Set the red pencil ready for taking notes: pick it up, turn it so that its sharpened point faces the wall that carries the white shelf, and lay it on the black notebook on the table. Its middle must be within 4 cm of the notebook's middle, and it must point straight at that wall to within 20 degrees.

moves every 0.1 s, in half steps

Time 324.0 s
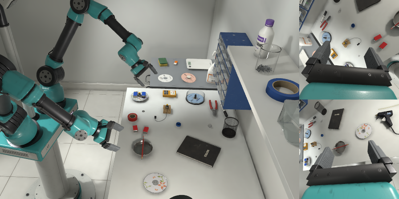C536 R472724479580559509490527404094 L506715593565574482431547446094

hold
L506484499501502494500
L514458498500504486500
L521436494500504480500
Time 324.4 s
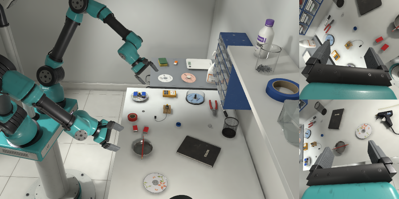C536 R472724479580559509490527404094 L508709593569570481433552447094

L523424495501506474500
L523420495501506472500
L521420494501506474500
L521418492499506474500
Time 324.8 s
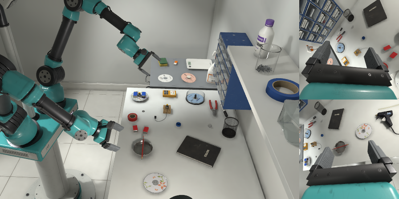C536 R472724479580559509490527404094 L512694592580557479441564450094

L519416492499506474500
L517424494501504476500
L513432495501504478500
L508456497500504486500
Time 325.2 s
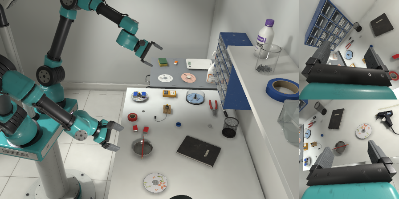C536 R472724479580559509490527404094 L516677591588541476452574452094

L504480498
hold
hold
L500496500
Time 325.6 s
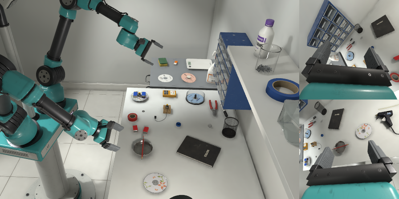C536 R472724479580559509490527404094 L516675590588539475453575453094

L502478496488498497500
L505460491475496493500
L505448489469496492500
L505444491469496492500
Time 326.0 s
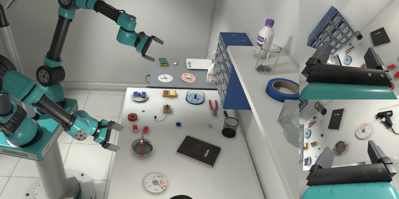C536 R472724479580559509490527404094 L517667589591531471458569441094

L505438493467496492500
L507436495465494492500
L506434497463494489500
L504432497463494489500
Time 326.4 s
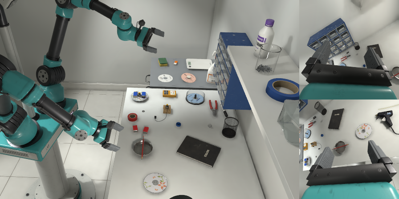C536 R472724479580559509490527404094 L519651587594514468465552422094

L504430500463494489500
L504432502463494489500
L503434504463494489500
L503436506465496492500
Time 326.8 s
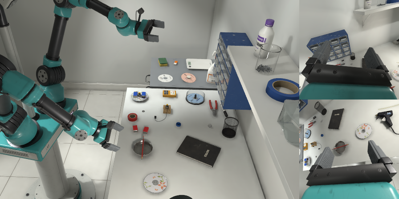C536 R472724479580559509490527404094 L519637588595497470472531409094

L501440508467496492500
L501450508473496493500
L501470506483496494500
L500488502
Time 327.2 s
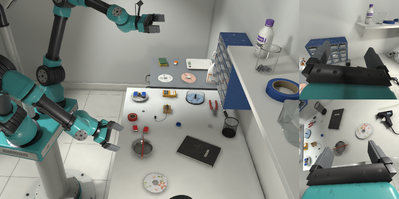C536 R472724479580559509490527404094 L519628590595488473475517405094

hold
L500500500
R500502500500500500493
R509514509507504507500
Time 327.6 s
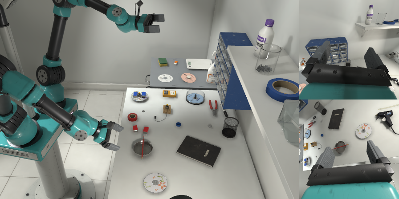C536 R472725479580560509490528404087 L519628589596488473475516405094

R522532521514510518492
R527540527517514522500
R525542529517518524494
R525542529517520524500
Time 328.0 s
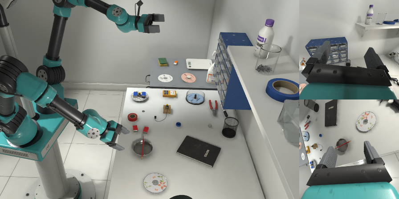C536 R477733485569572508473536411075 L519628589596488473475516404094

R526544531515522524493
R524544533513524524500
R524544533509526523494
R520542533507528523500
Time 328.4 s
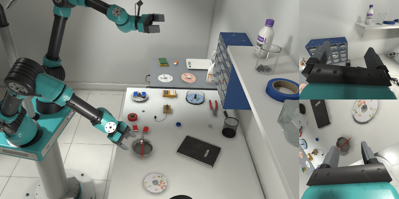C536 R482743492557582503451537421062 L519628589596488473475516404094

R520540535507530523494
R520538535506530521500
R518538534502532518493
R516536534500532516500
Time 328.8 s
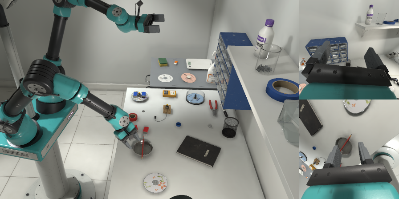C536 R486751499545589495431531435048 L519628589596488473475516404094

R516534534498534516494
R516532534494534513500
R514530536493534511494
R512526536493536507500
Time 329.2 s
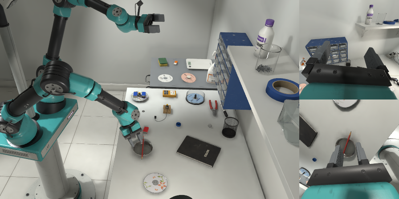C536 R489758508531593480412521457036 L519628589596488473475516404094

R512524536491536505500
R512522538490534503500
R510522537488534503500
R508518535486534500500
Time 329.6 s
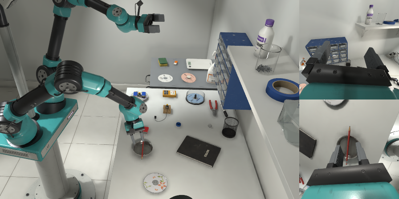C536 R491763516523591465403516480036 L519628589596488473475516404094

R508516535484534496500
R506514537485534494500
R506514537485532492500
R503508525489520495500
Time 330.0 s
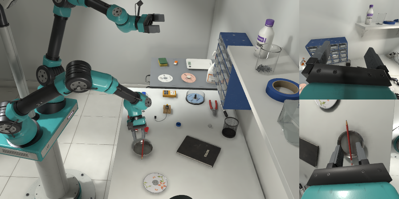C536 R492766523517585451402520501036 L519628590596488473475516404094

R501502510494508497500
hold
hold
R505516511
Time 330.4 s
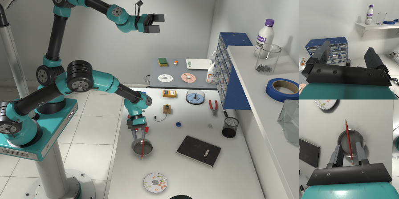C536 R492766524517585449402521503036 L519628589596488473475516405094

R511532522
R513538528
R513538528500502500494
R513540530
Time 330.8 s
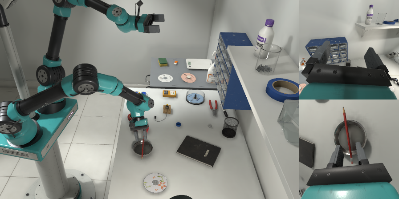C536 R495775530516585449402521504031 L519628589596488473475516404094

R511538529500500500488
R507530523
R506522515
R503512508
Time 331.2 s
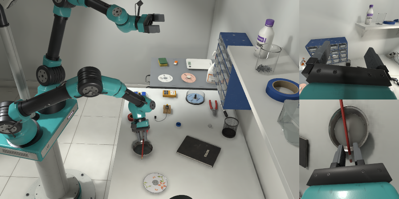C536 R496780534516584449402521503024 L519628589596488473475516404094

hold
hold
R500498500500500500476
hold
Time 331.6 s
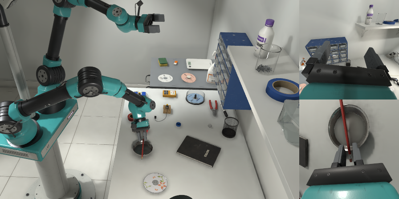C536 R496781535516584449402521503016 L519628589596488473475516405094

hold
hold
hold
hold
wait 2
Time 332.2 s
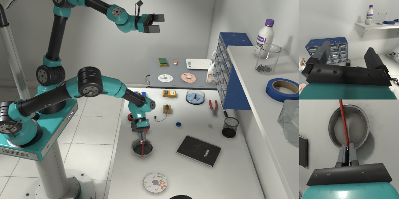C536 R496781535516584449402521503007 L519628589596488473475516405094

R504484498502494500500
R512466497502486502500
R523460495500476504500
R533464494500468504500
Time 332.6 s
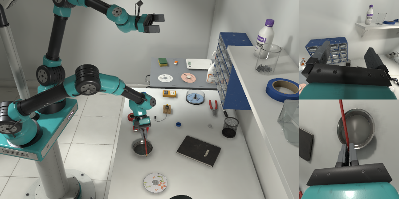C536 R500774534521585452402519490007 L519628589596488473475516405094

R541468493500464504500
R545474491498462504500
R547480492498462504500
R550482490500460504500
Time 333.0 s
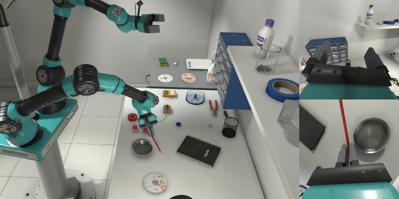C536 R510769533531586458408515463007 L519628589596488473475516405094

R551486492498462504500
R553488492498462504500
R555494493498462504500
R556496491498462502500
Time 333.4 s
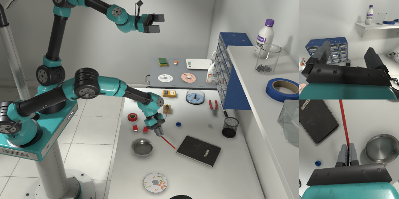C536 R522767531538586467422511438007 L519628589596488473475516405094

R555498493498462502500
R556500491496462502500
R558504491496462502500
R559508493496462502500
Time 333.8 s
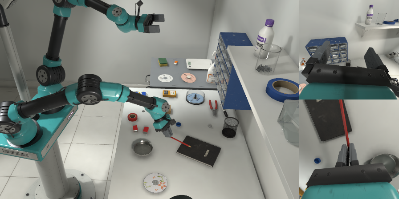C536 R534767529545586477443507418007 L519628589596488473475516404094

R558512491496462502500
R557512493496462502500
R560516491496462502500
R560522491496464502500
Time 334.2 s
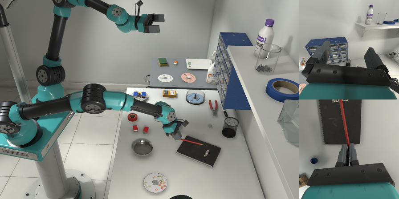C536 R547770528548587487468503405007 L519628589596488473475516404094

R560530491496464500500
R559534493496462500500
R551538494496468500500
R543540493496474500500
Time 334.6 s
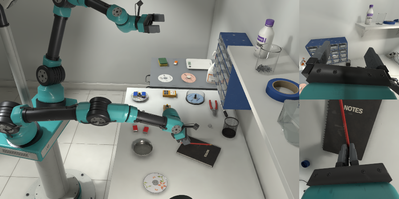C536 R559777527550587497493500400007 L519628589596488473475516404094

R529538497498484500500
R514532498
R506524499
R504514500
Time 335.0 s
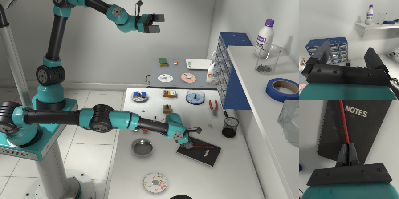C536 R562783526550587499498500400007 L519628589596488473475516405094

hold
R500502500
hold
hold
R500500500500500500513
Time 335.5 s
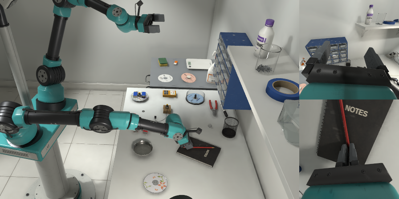C536 R562784526550587499498500400007 L519628589596488473475516405094

hold
hold
hold
R500498502500500500522
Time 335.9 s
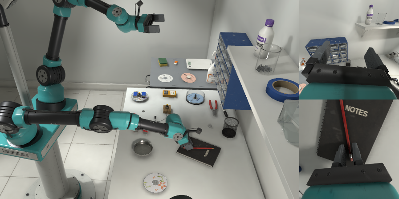C536 R562784526550587499498500400020 L519628589596488473475516405094

R496482502
R490462501500500500536
R476436499
R462420499500500500540
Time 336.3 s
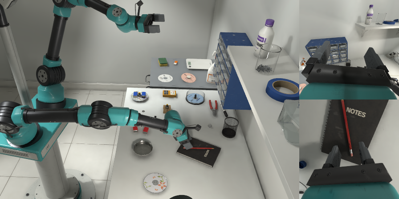C536 R559776526550587499498500400055 L519628589596488473475516405094

R448412500
R437420500500500502530
R439436501
R452454500
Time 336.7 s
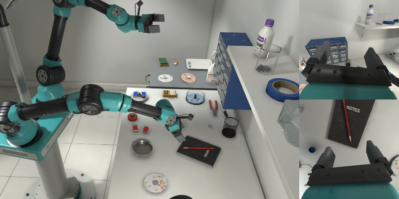C536 R547759526550586498498499400091 L519628589596488473475516405094

R472476501
R490494501502500500500
hold
R500500498
